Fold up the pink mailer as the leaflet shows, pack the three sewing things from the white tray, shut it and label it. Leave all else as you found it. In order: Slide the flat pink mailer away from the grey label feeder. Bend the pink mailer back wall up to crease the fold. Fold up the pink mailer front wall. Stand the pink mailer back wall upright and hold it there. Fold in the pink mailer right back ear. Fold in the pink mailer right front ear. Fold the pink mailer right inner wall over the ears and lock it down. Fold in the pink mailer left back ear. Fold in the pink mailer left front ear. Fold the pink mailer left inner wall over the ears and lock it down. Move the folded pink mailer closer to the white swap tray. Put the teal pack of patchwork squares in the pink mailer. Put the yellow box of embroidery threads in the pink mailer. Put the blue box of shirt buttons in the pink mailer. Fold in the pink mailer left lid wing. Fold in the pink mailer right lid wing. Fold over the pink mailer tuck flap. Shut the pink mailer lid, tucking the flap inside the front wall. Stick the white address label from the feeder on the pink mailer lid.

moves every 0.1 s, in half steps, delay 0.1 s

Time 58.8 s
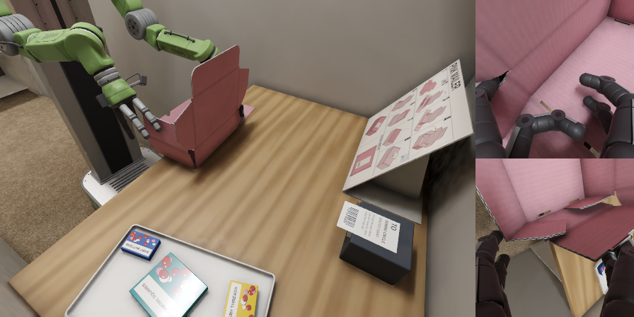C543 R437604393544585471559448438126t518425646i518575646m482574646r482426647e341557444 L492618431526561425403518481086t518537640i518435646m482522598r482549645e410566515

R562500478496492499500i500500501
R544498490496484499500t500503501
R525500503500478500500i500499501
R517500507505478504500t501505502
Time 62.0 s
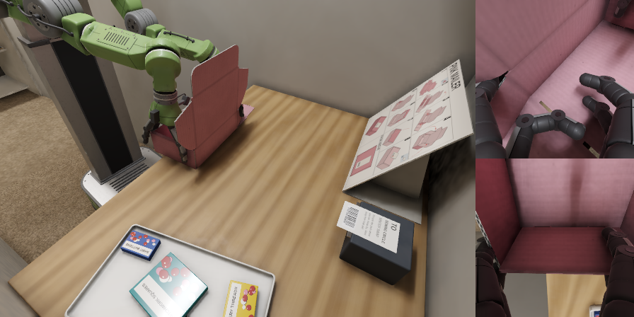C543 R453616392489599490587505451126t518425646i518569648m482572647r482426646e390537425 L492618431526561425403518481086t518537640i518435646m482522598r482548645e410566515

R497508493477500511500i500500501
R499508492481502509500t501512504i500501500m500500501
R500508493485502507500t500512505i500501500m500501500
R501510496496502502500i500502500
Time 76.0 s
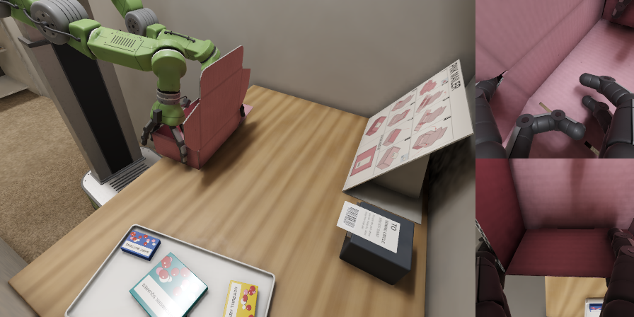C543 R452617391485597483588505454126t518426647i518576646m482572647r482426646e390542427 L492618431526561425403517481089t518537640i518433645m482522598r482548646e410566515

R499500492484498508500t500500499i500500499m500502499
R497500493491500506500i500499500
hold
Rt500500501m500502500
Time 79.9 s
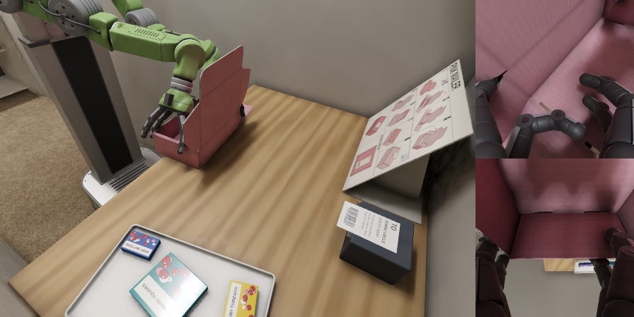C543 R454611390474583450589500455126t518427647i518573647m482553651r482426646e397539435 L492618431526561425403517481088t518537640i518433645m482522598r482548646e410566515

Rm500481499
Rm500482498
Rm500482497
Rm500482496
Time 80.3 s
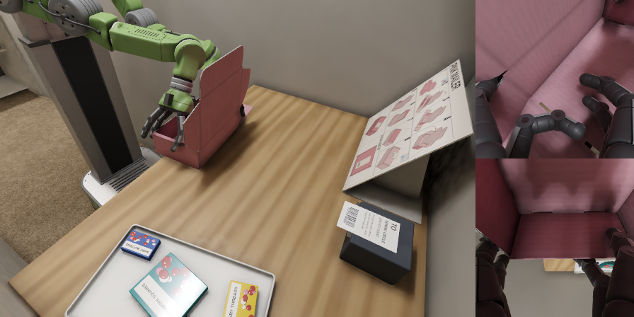C543 R454611390474583450589500455126t518427647i518573647m482530651r482426646e397539435 L492618431526561425403517481088t518537640i518433645m482522598r482548646e410566515

Ri500502499m500483495
hold
hold
hold
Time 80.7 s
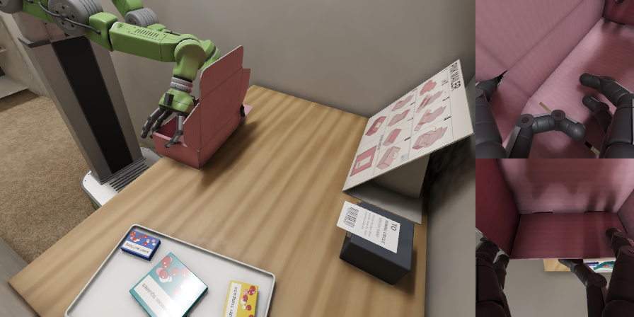C543 R454611390474583450589500455126t518426647i518574647m482510646r482426646e397539436 L492618431526561425403517481088t518537640i518433645m482522598r482548646e410566515

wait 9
Rm500490495
Rm500484492
Rm500485492
Rm500486491
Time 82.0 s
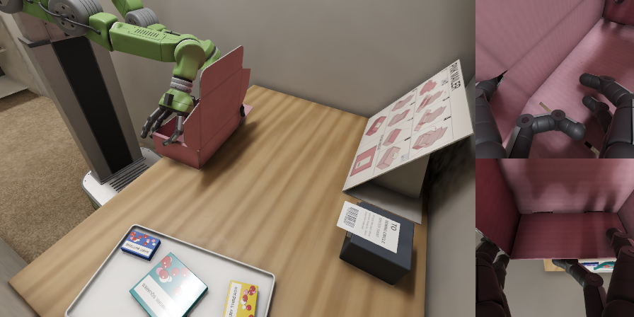C543 R454611390474583450589500455126t518426647i518574646m482500642r482426646e397539436 L492618431526561425403517481088t518537640i518433645m482522598r482548646e410566515

Rm500488491
Rm500490492
Rm500493493
Rm500496494
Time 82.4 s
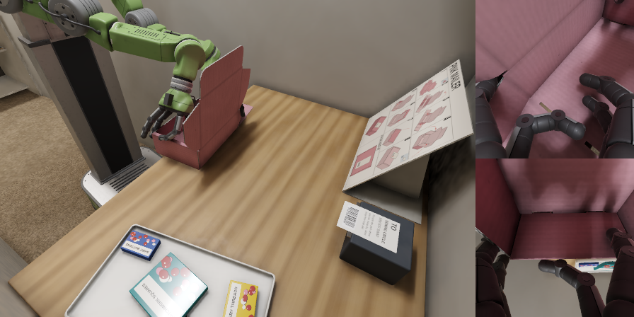C543 R454611390474583450589500455126t518426646i518574646m482484631r482426646e397539435 L492618431526561425403517481088t518537640i518433645m482522598r482548646e410566515

Rm500498495
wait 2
Rm500499495
Rm500498495
Rm500498495
Rm500499495
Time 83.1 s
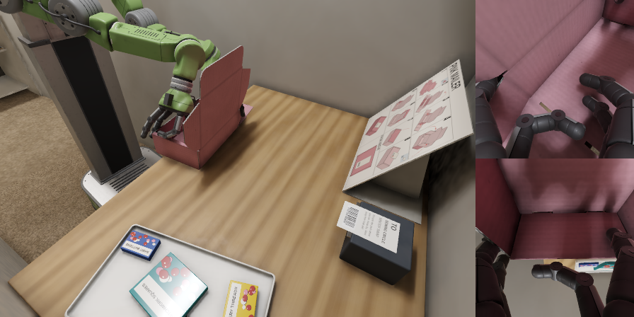C543 R454611390474583450589500455126t518426646i518574646m482479620r482426646e397539436 L492618431526561425403517481088t518537640i518433645m482522598r482548646e410566515

Rm500499495
Rm500499495
Rm500499495
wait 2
R498506499
R497512500
R494516501499502502500
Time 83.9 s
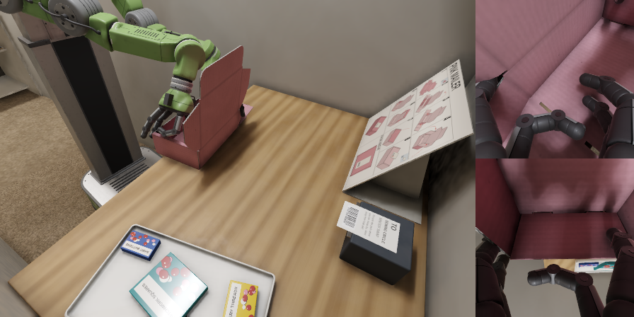C543 R454611391475583450589500455126t518426646i518575646m482477611r482426646e397540436 L492618431526561425403517481088t518537640i518433645m482522598r482548646e410566515

R494516501
R494518501499502502500
R493518500
R492520501m500501495
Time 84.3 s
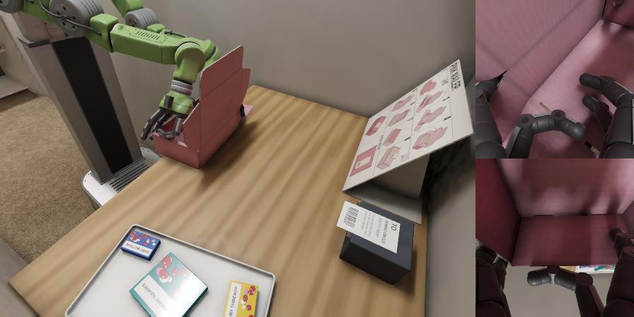C543 R453613391474582449589500455126t518426646i518577645m482477611r482426646e397540436 L492618431526561425403517481088t518537640i518433645m482522598r482548646e410566515

R492522501m500501496
Rm500501498
Rt500501501i501499501m500501502
R493518503i501499500m499501503
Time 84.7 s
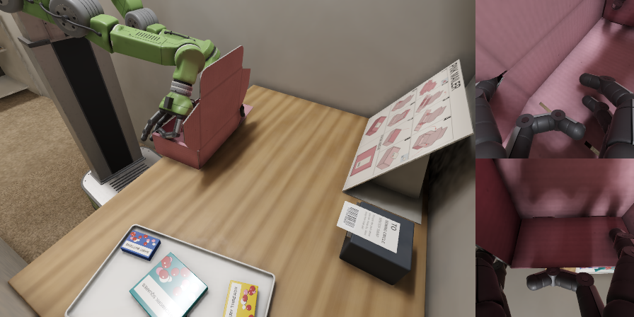C543 R453613391474582449589500455126t518426646i518577645m482478606r482426646e397540436 L492618431526561425403517481088t518537640i518433645m482522598r482548646e410566515

Rt500501500i501500500m499501503
R493518503499502502500
R493512503496502502500
R493506500494502505500
R493504500491502506500
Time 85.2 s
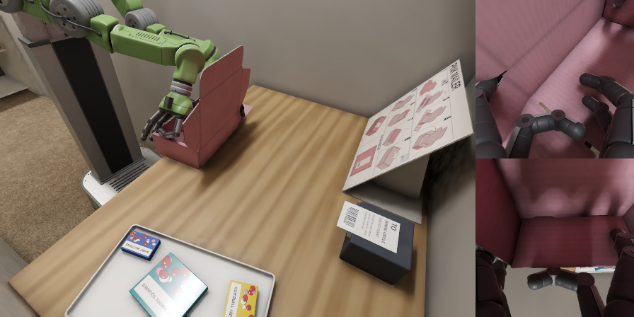C543 R453613391474581448589500455126t518427646i518578645m482479607r482426646e397540436 L492618431526561425403517481088t518537640i518433645m482522598r482548646e410566515

R494506498489502505500i500498501m500500501
R495508496492502504500i500497501
R495512496m500499499
R494516495497504500500
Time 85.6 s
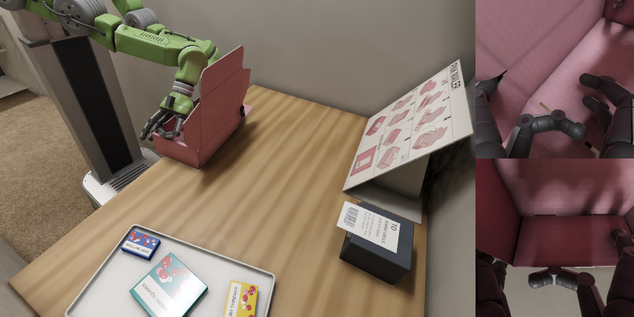C543 R452613391471577443590500455126t518426646i518579644m482479608r482426646e399540437 L492618431526561425403517481088t518537640i518433645m482522598r482548646e410566515

R492518497
R492520497
R492522497
Rm500500501
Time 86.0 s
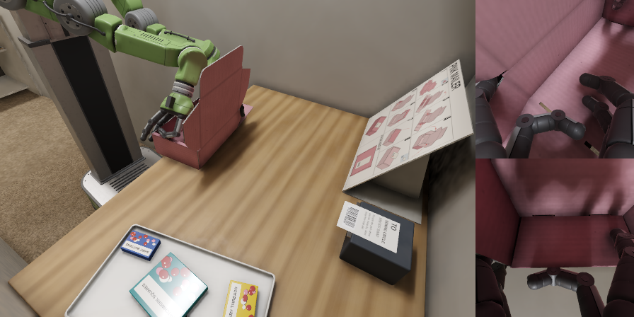C543 R453613391472577442590500456126t518425646i518578644m482478607r482426646e399540437 L492617431526561425403517481088t518537640i518433645m482522598r482547646e410566515

Rm500500501
hold
hold
R488524499
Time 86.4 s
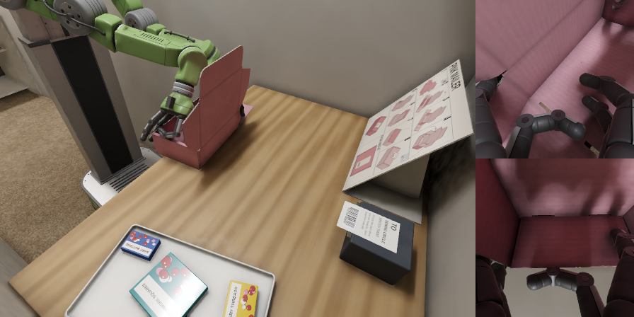C543 R453614391472577443590500456126t518425646i518578644m482478606r482426646e399540437 L492617431526561425403517481088t518537640i518433645m482522598r482547646e410566515

R487526501
R484530501
R483534503
R482536504
R482538504
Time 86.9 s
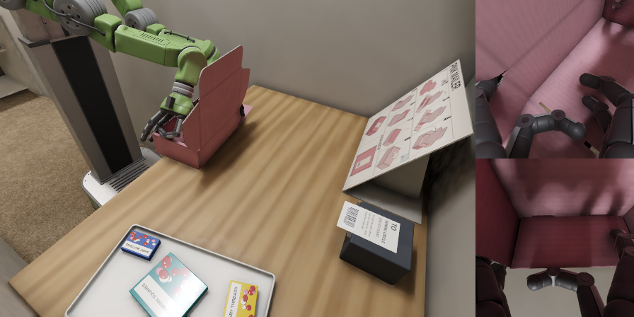C543 R453614391473577443590499456126t518425646i518578644m482478606r482426646e399540437 L492617431526561425403517481088t518537640i518433645m482522598r482547646e410566515

hold
hold
R488526503500506503500
R492512504504506501500
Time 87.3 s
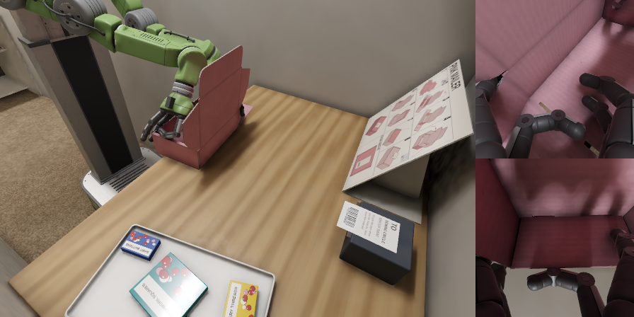C543 R453614391472577443590499456126t518425646i518578644m482478606r482426646e399540437 L492617431526561425403517481088t518537640i518433645m482522598r482547646e411566515

R498496506510504497500
R503480507516504492500
R504464505524502488500
R502456501529502484500
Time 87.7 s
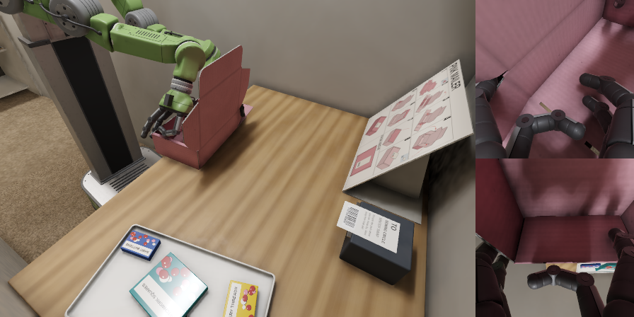C543 R453611392475584451589500454126t518427646i518576645m482478607r482426646e397540436 L492618431526561425403517481088t518537640i518434645m482522598r482548646e410566515

R497458498532502483500e464502479
R498474499523500489500
hold
R500500500
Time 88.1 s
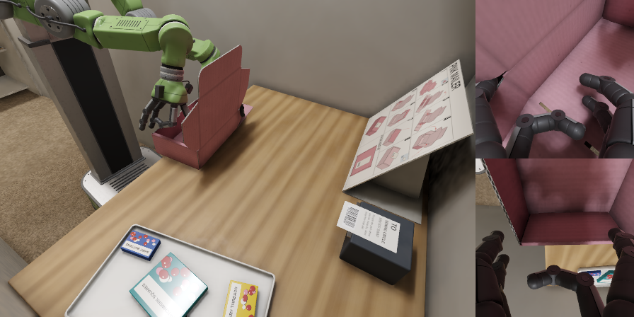C543 R453604393483593468589500454126t518427646i518576645m482478607r482426646e390540433 L492618431526561425403517481088t518537640i518434645m482522598r482547646e410566515

hold
hold
R500500500 L500500500500500500500
hold
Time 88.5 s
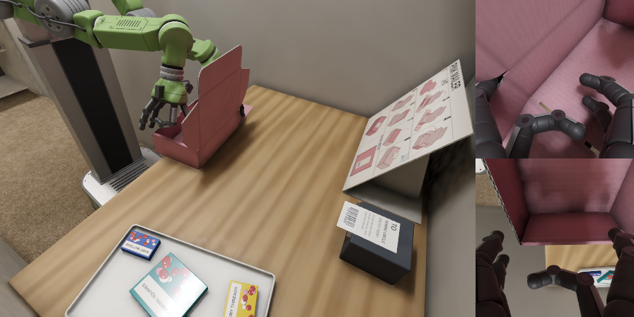C543 R453604393483593468589500454126t518427646i518576645m482478607r482426646e390540433 L492618431526561425403517481088t518537640i518434645m482522598r482548646e410566515

Lr500502500
Lr500496500
Lr500492501
Lt500501501r500489501
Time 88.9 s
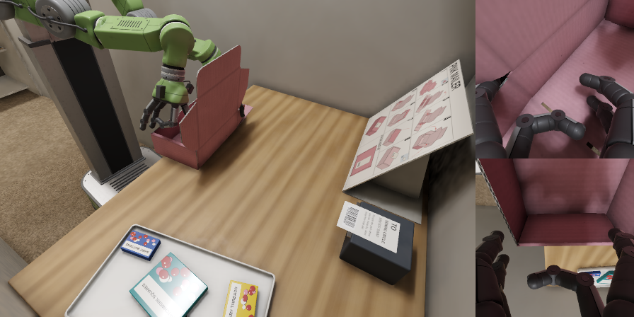C543 R454604393483593468589500454126t518427646i518576645m482478607r482426646e390540433 L492617431525561425403516480085t518537640i518436646m482522598r482553646e410566516

R493494500505500496500 L492516504504502495500r500489501
R488486499513500492500 L486532509507504493500r500492500
R487478498521500488500 L485538511509504494500r500496500
R491474496529500484500
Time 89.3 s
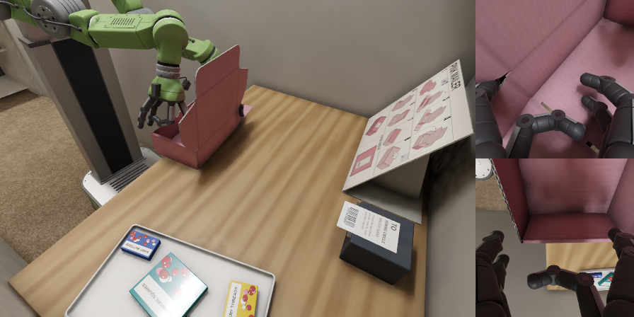C543 R452602393487595473589500454126t518427646i518576645m482478607r482426646e387540432 L491617431526561425403518481087t518539641i518435646m482522598r482545646e410566516

R496480495534500483500 L490538510
R499490494534500483500
R501496496525500489500
hold
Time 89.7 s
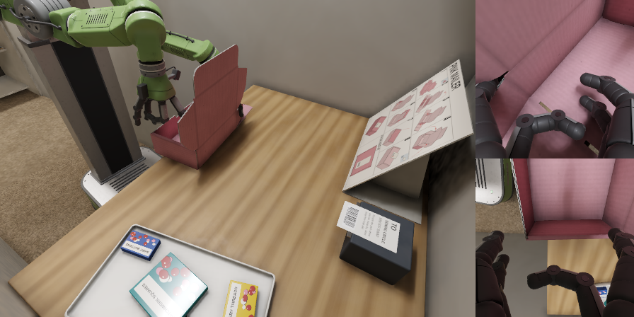C543 R451598392499600496589499454126t518427646i518576645m482478607r482426646e382539427 L491618431526561425403518481089t518539641i518434646m482522598r482544646e410566516

hold
hold
hold
L492536511
R502498501
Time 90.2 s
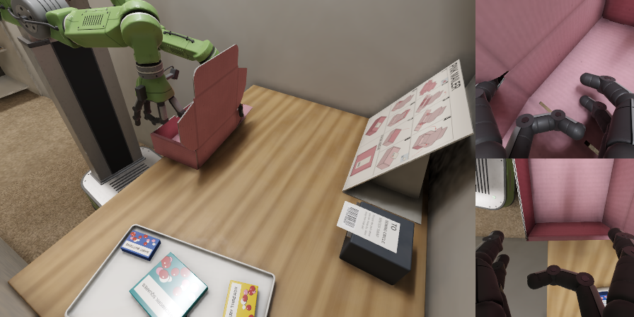C543 R451598392500600499589500454126t518427646i518576645m482478607r482426646e382539425 L491618431526561425403518481089t518539641i518434646m482522598r482544646e410566516

hold
R502500504
hold
R502500501
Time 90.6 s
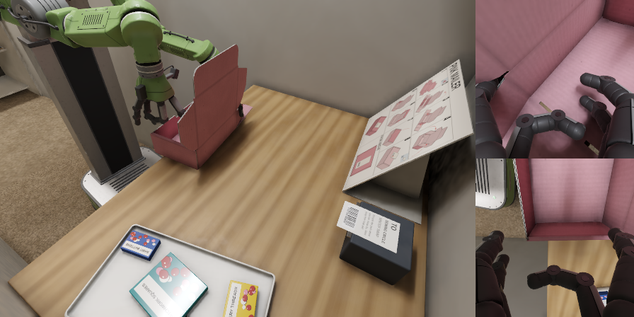C543 R451598393500600499589500454126t518427646i518576645m482478607r482426646e382539425 L491618431526561425403518481089t518539641i518434646m482522598r482544646e410566516

Rt500505500i500496501m500505508r500502500
R509500504t500517500i500490501m500553537r500508500
R519502508t500521500i500485501m500567537r500513500
R531502512t500520500i500487501m500559525r500512500
R541502515501500498500t500509500i500488500r500512500
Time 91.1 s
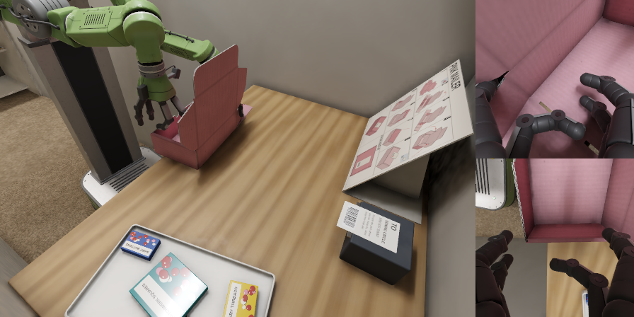C543 R453598393499600499589500454108t518442647i518566647m482515641r482434647e383538425 L491618431526561425403518481089t518539641i518434646m482522598r482544646e410566516

R543508516t500506500i500488500r500512500
R539518514501500498500i500489500r500512500
R527530510t500503500i500495501m500494500r500505501
R515540506t500496500i500499500m500501500r500501500
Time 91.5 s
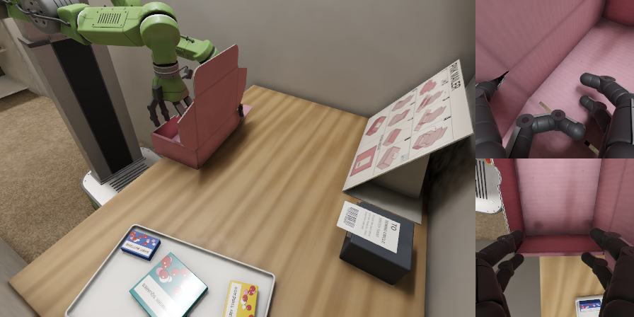C543 R461600396500600500589500454082t518453647i518551647m482546647r482449647e390535425 L491618431526561425403518481089t518539641i518434646m482522598r482544646e410566516

R506546502t501500500i500496500m500501500r500503500
R502548501t500508500i500482499m500486499r500518499
R502546501t500499500i500500499m500501500r500500499
R500548500t500499500i500502500r500499500
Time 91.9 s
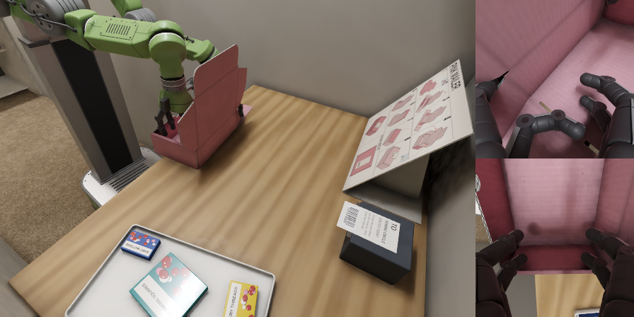C543 R463609397500600500589500454073t519455647i518544647m482542647r482455647e392537425 L491618431526561425403518481088t518539641i518434646m482522598r482544646e410566516

R503546500i500506500r500494500
R501546498
R499538502
R498526503
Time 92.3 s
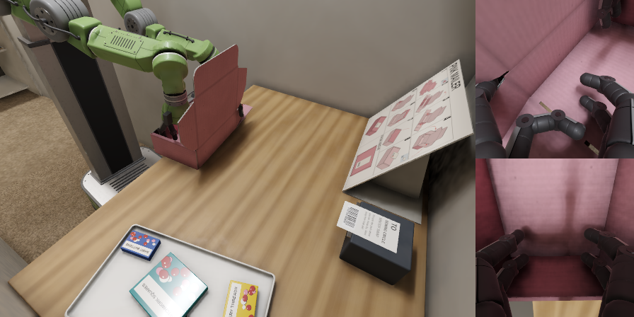C543 R462620396500600500589500454076t519454647i518546647m482545647r482454647e393540424 L491618431526561425403518481088t518539641i518434646m482522598r482544646e410566516

R498520503
R498518503
R498516503m500501500
R498516503502500501500
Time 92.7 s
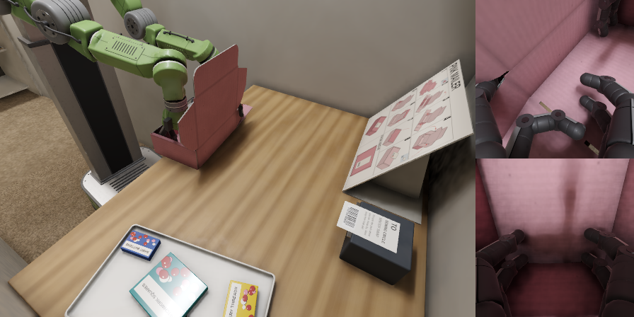C543 R462623397501600499589499454076t519454647i518546647m482545647r482454646e393541424 L491618431526561425403518481089t518539641i518434646m482522598r482544646e410566516

hold
Rm500502500
Lt500505502i500503501m500496510r500498501
Rr500501501 L492522511t500523506m500449547r500494501
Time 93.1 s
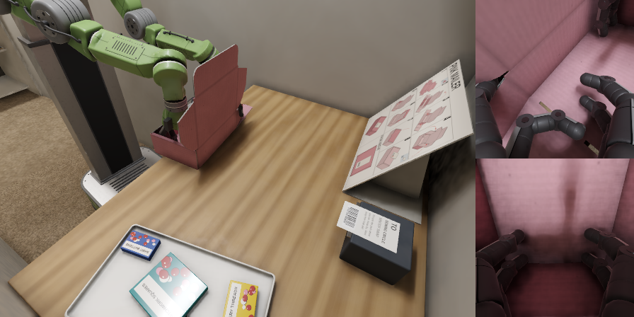C543 R462623397501600499589499454076t519454647i518546646m482545646r482454646e393541424 L491618431526561425403518481089t518539641i518434646m482522598r482544646e410566516

L492504511t500516505m500441547
Rm500503500 L506490522t500510503i500503501
R495516504r500502502 L526478539t500502500
Ri500502501 L537470551501500496500t500502500
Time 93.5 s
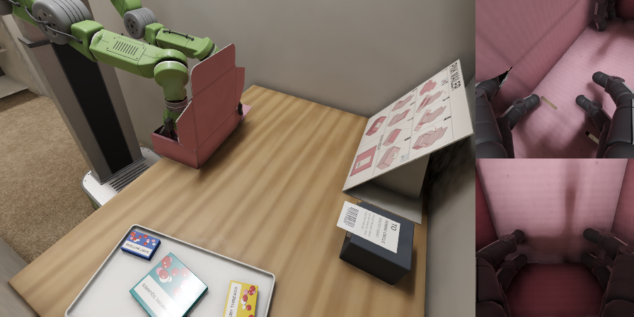C543 R463623397500600499589499454074t519454647i518544646m482544646r482452646e393541424 L492617434525563427403519483105t518556647i518435646m482467646r482538647e409566517

Ri500503501 L537472554t500498499
Rm500503501 L534480545510506497500t500492500
Rm500500501r500503501 L531490532522516496500t500487500
Ri500503501m500498500 L528498525531522498500t500484500
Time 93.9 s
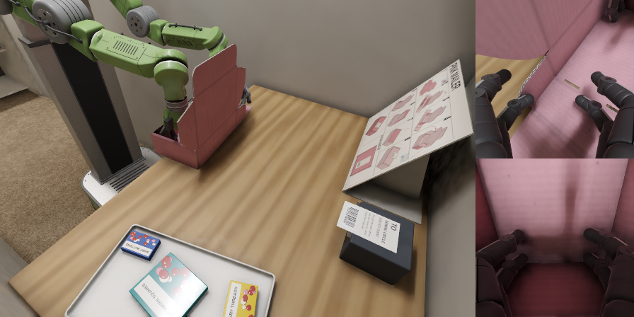C543 R462622397500600500589500454075t519454647i518545647m482548647r482453647e393541424 L499612445525566429403522487100t518552647i518436646m482463647r482538647e411564517

L528500525534522497500t500494500i500510502m500507499r500492499
L528498523533524499500t500487499i500529502m500523495r500476495
L525500523532526501500t500475494i500548495m500538487r500462487
Ri500504500 L527500524530526499500t500468490i500550488m500537484r500463484
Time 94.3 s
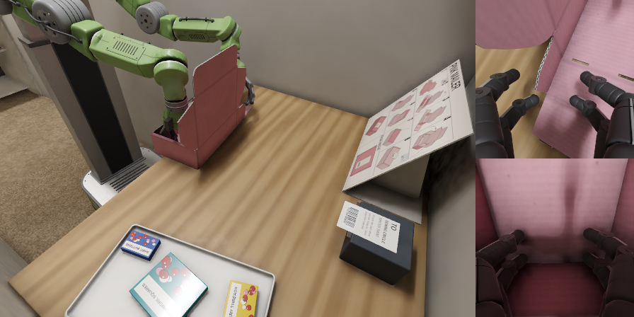C543 R463622397500600500589500454075t519454647i518545647m482546647r482453647e393541424 L505612451513582444404523513052t518530645i518463648m482484642r482516642e425558513

Rr500504501 L525500523529526501500t500508502i500499499m500478505r500522505
L524500522528526503500t500520505
Ri500505500 L522500521525524503500
L518500516520518502500m500487501
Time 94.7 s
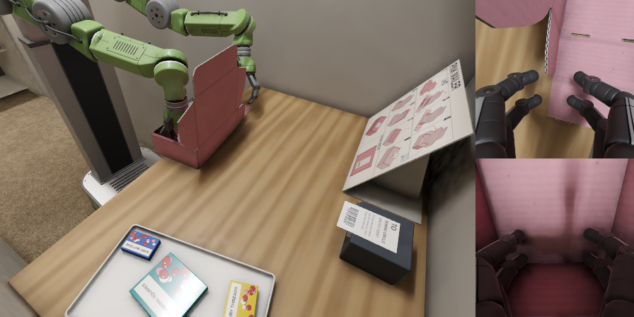C543 R463622397500600500589500454075t519454647i518545646m482546647r482453647e393541424 L510612456504591458407519532051t518535646i518467647m482469646r482531647e434554509

L512500511516514502500
L505500506509508501500
hold
Ri500505501r500505501
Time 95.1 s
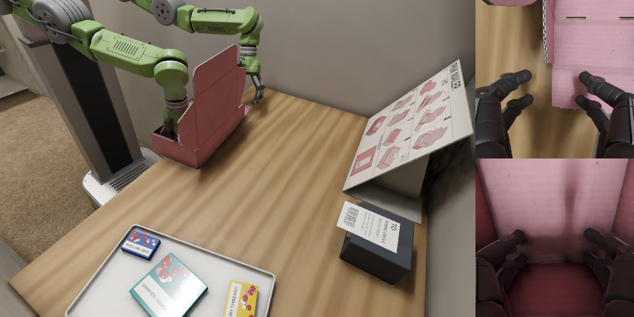C543 R463622397500600500589500454075t519454647i518545646m482546646r482453647e393541424 L512613459499594467410514542060t518538647i518462647m482462647r482538647e441550507

hold
Ri500506501
L493504490
L482508477
L475512470
L473512469
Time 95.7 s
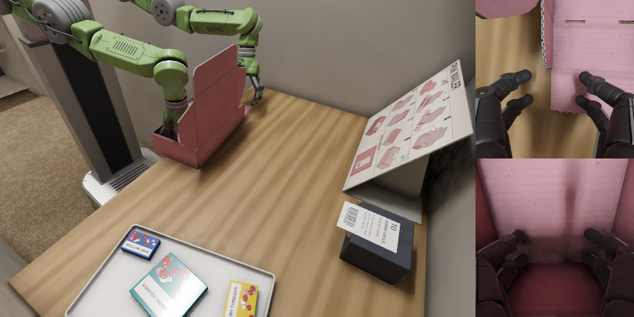C543 R462622397500600500589500454075t519454647i518545647m482546647r482453647e393541424 L510613457499594467410514542060t518538647i518462647m482462647r482538647e440551506

Ri500506500 L470508481504500498500
L465502497507500497500
L457500508512500494500
L449498510516500492500
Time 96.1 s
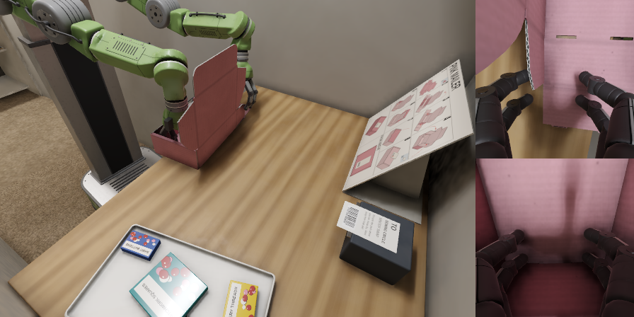C543 R463622397500600500589500454075t519454647i518545647m482546647r482453647e393541424 L504615453500595469410514542060t518538647i518462647m482462647r482538647e434553505

Rr500505500 L444496502520500490500
L444496492521500491500
Ri500506500 L448496480521500491500i500503499
Rr500505501 L455498470521502491500
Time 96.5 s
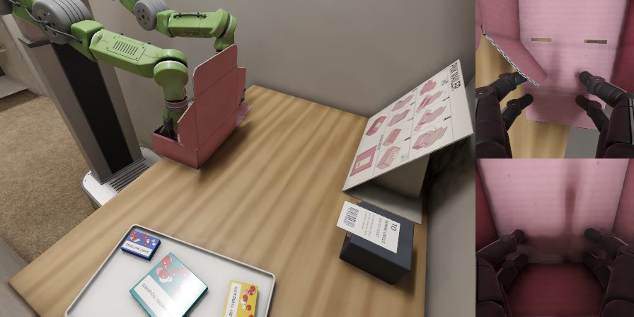C543 R462623397500600500589500454076t519454647i518546646m482546646r482454646e393541424 L493614454507598482411515544063t518538647i518460647m482462647r482538647e424555506

L462500463517502493500i500504499
L470500459511500495500
Ri500504501 L478502459496500495500
L485504462484500491500
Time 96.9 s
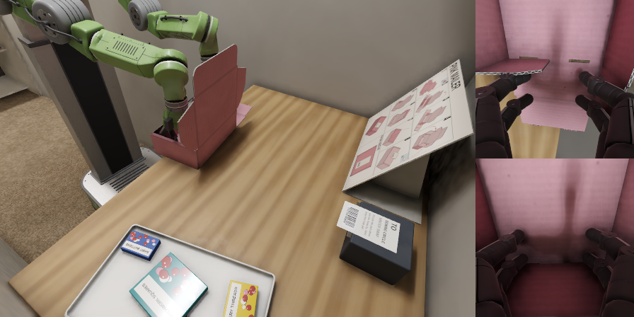C543 R463623397500600499589500454078t519454647i518548646m482546646r482453646e393541424 L485614447513599494412514545060t518538647i518462646m482462647r482538647e420554502

L493506465478500489500
Ri500504501r500506502 L499506467478500489500
Rr500506501 L505506469478500489500i500500501
Ri500503500 L508504471480498490500i500499501
